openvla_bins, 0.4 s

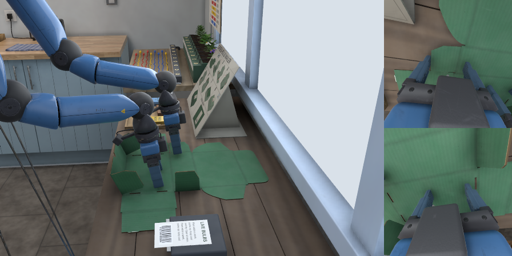R -102 139 1086, 17 89 42, 12 40 -91, 80. L -53 58 1261, 15 91 37, 8 37 -93, 82. Base. Camera 1447, -1 -91 -41

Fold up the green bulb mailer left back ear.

128 128 128 128 128 128 217 130 121 124 116 118 116 217 128 128 128
